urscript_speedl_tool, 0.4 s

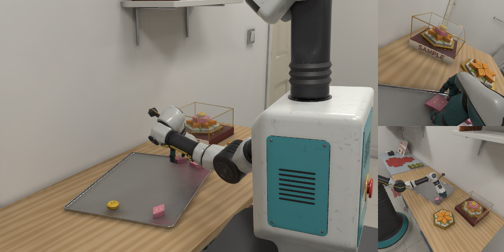R -49 582 1395, -20 97 16, 63 0 78, 28, tips 15 17 125, 15 77 125, 6 44 74, -10 40 66, -21 39 59. Base. Camera 610, -1 32 95, 100 2 0

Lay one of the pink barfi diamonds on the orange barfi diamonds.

speedl(in_tool([-0.005, -0.002, 0.015, 0.00, 0.00, 0.00]), a=5)
rq_move(213)
set_thumb([0.000, 0.023, 0.000])
set_index([0.000, -0.022, 0.000])
set_middle([0.000, 0.000, 0.000])
set_ring([0.000, 0.000, 0.000])
set_little([0.000, 0.000, 0.000])
set_base([0.000, 0.000, 0.000])
